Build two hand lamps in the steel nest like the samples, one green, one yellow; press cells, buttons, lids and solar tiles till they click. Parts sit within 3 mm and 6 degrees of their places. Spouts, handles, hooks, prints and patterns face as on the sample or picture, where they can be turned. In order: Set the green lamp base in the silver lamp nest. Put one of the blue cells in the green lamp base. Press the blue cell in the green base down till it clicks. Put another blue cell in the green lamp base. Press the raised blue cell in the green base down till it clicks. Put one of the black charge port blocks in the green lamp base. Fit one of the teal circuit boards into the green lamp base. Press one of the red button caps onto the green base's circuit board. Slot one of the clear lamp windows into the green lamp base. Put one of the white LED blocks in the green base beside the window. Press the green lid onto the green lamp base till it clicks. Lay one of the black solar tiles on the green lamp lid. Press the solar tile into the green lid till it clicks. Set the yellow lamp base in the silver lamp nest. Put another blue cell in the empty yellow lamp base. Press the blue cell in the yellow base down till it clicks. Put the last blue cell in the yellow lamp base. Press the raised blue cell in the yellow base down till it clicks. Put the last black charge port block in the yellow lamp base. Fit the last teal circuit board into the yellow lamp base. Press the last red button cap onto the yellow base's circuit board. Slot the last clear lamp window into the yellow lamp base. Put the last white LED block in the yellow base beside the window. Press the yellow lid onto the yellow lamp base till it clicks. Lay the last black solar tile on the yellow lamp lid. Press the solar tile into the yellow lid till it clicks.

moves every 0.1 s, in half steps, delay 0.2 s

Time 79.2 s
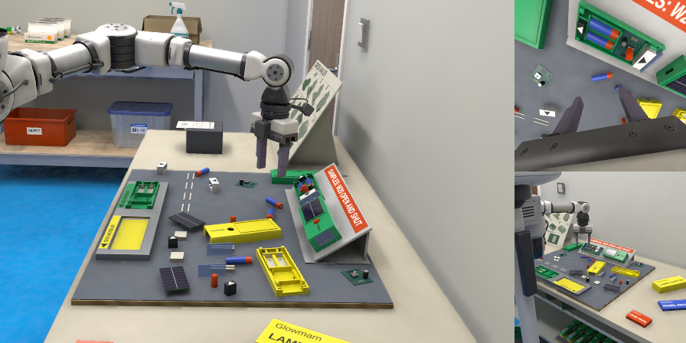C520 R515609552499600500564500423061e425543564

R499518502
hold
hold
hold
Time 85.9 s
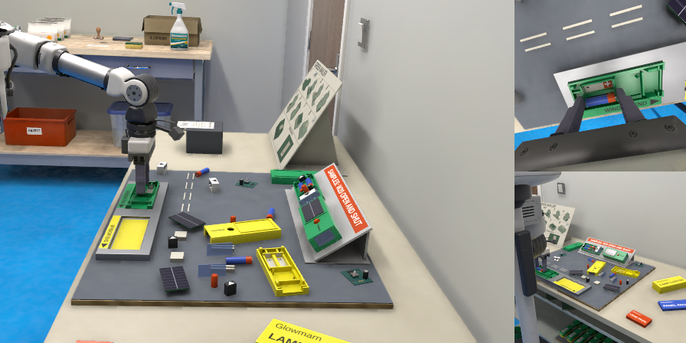C520 R440624558500600501504501400055e352544571

R500484500
R500492500
hold
hold
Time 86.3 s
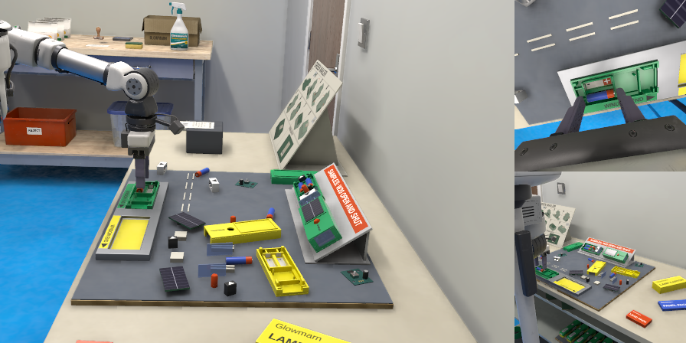C520 R440620558500600501504501400055e351543571

R500500500500500500469
hold
hold
hold
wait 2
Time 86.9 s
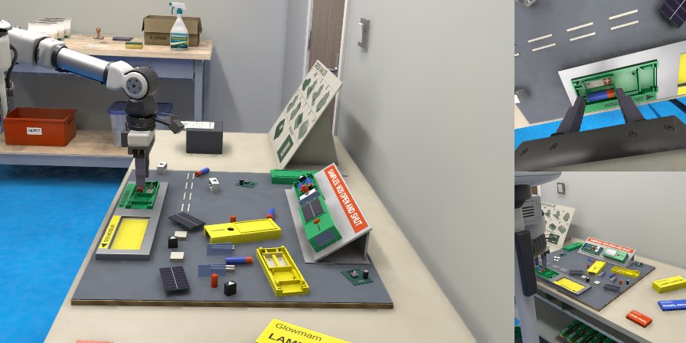C520 R440620558500600501504501400046e351543571

R500502500
R500508500
R500516500
R500520500
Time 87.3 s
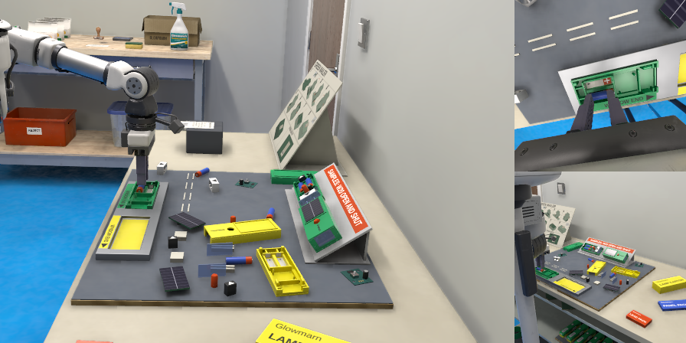C520 R440620558500600501504501400024e351543571

R500520500
R500522500
R500524500
hold
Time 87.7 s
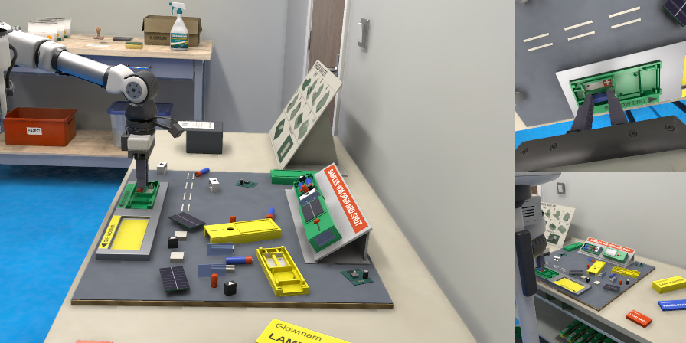C520 R440623558500600501504501400024e352544571

hold
R503492503
R511468512500502500500
R532458543501514498500
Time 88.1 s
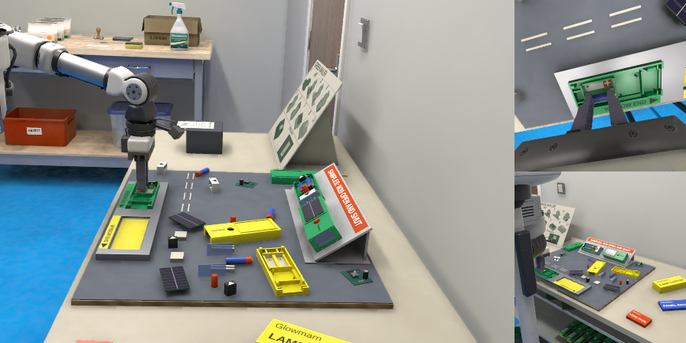C520 R440623558500600501504501400024e352545571

R551468573501528498537
R564486590500536500500
R569496594500538500500
R567500593500538500500
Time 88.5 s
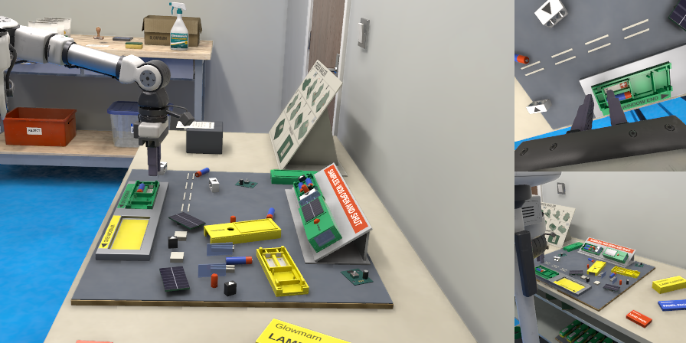C520 R447617568501600501491501400024e356542572

R567500593501538498500
R566504592503536499500
R561510587503534499500
R550522570502528501500
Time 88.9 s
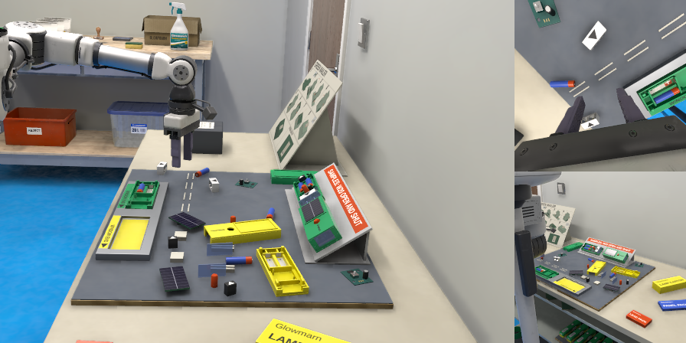C520 R460617585500600500468500405055e369545575

R536532550500518500500
R519536525
R507530511503502499500
R502518501
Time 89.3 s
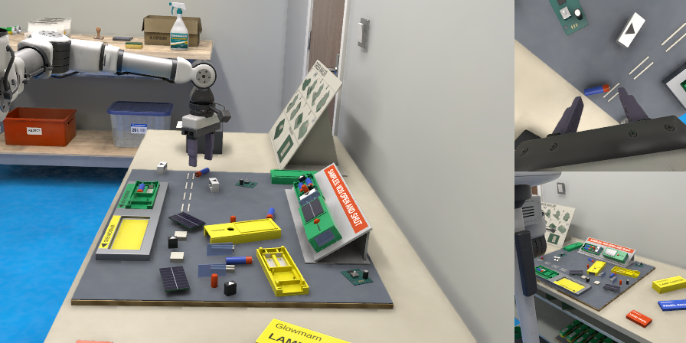C520 R471622600500600500450499414061e383550576

hold
hold
hold
hold
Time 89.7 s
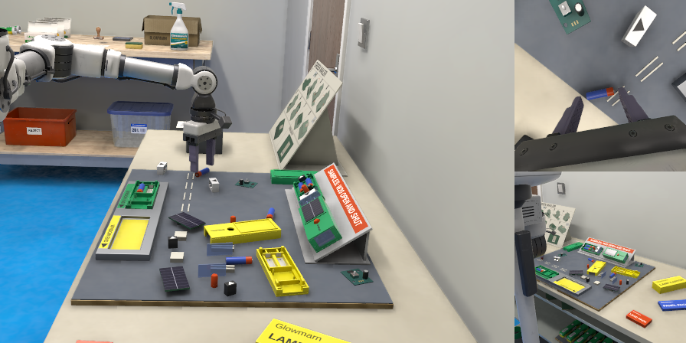C520 R471625600500600501449501414061e384552577

R497508501
R495516502
R496518501
R500512500
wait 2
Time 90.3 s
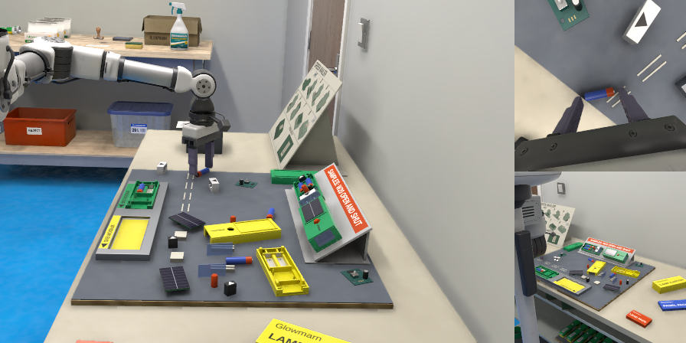C520 R470628601500600501449501414061e383553577

R500500500500500500483
hold
hold
hold
hold
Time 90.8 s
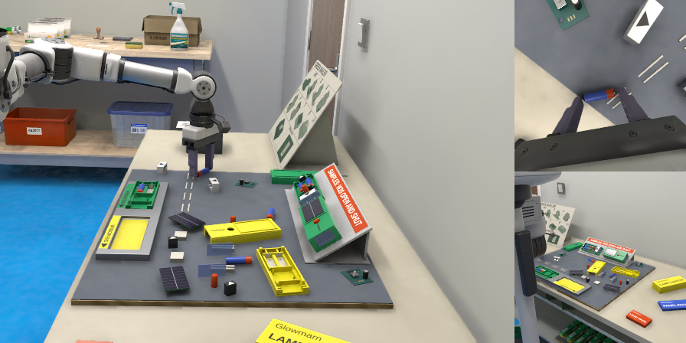C520 R470628601500600501449501414060e383553577

hold
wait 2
R497472497500496500500
R492444487500492500500
R475432462500482500500
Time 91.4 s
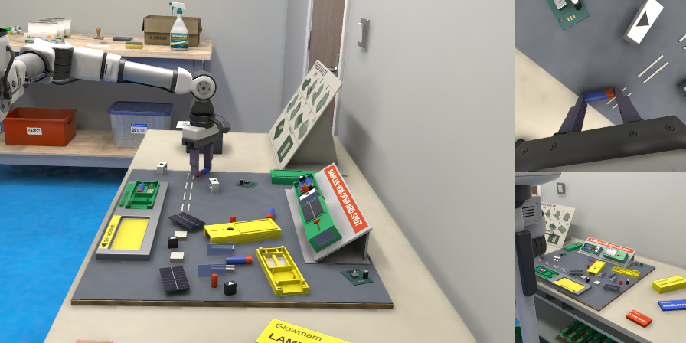C520 R470628601500600501449501414049e383553577

R458442437498470499500
R448462419498464499500
R441482408499464502500e431482491
R438496403499464502500e434490490
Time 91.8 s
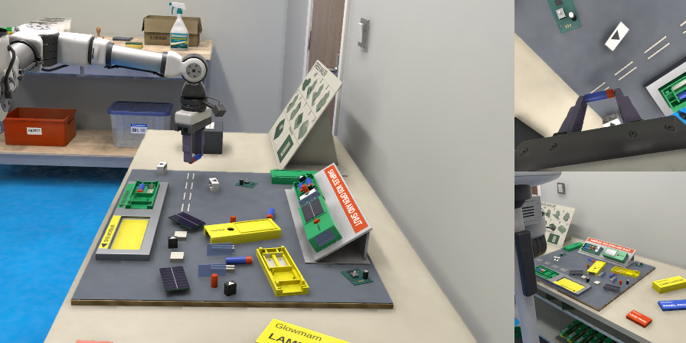C520 R465615592501600501464501407049e376546576

R438500403497464501500e439486487
R441504406498466499500e441486486
R444508411498468499500
R453516427499476502500
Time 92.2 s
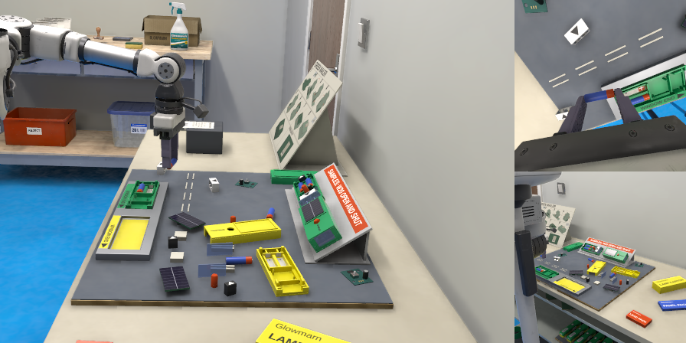C520 R452614572501600501488501401049e363542574

R466526446499484502500
R481532470498492499500
R493530489
R498518499
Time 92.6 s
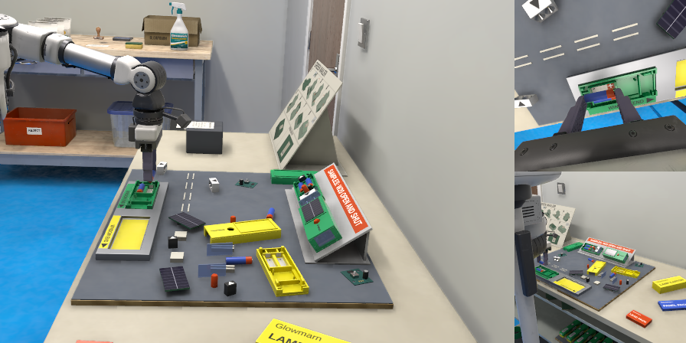C520 R444618558501600501504501400049e355541572

R502506501
hold
hold
R500500500
R500504500
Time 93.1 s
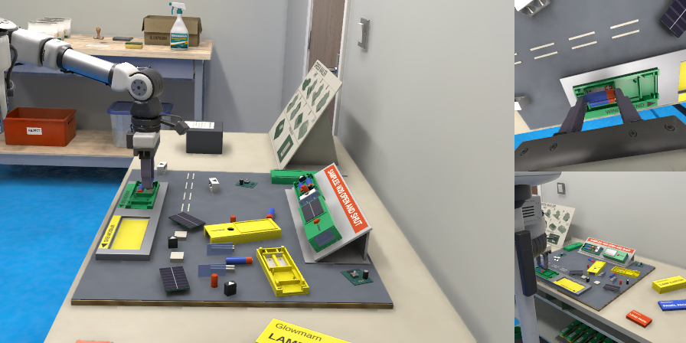C520 R443621558501600501504500400049e354543572

R500508500
R500510500
R500510500
R500510500
R500510500
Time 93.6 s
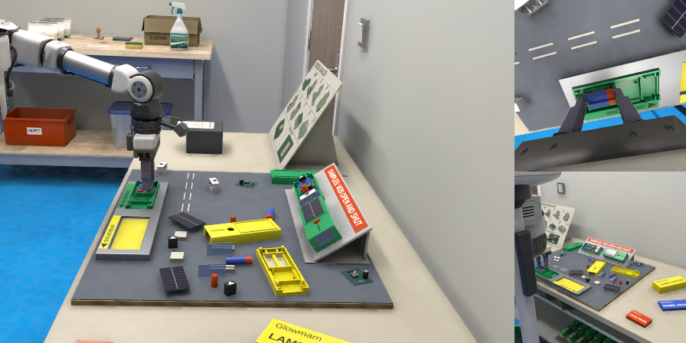C520 R443622558501600501504500400049e354544572

hold
hold
R500502500502500501510
R500502500502500501506
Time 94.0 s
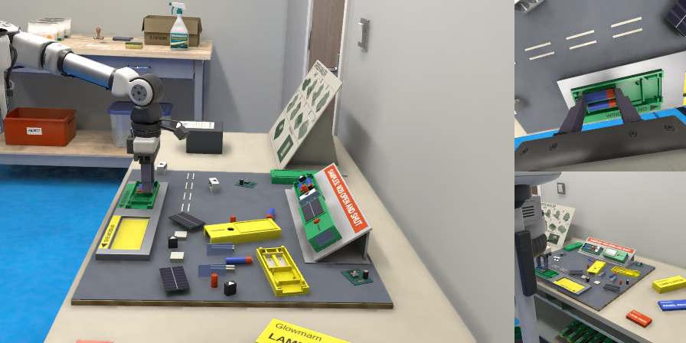C520 R443624558501600501504501400049e355545572

hold
hold
R500498500
R500488500
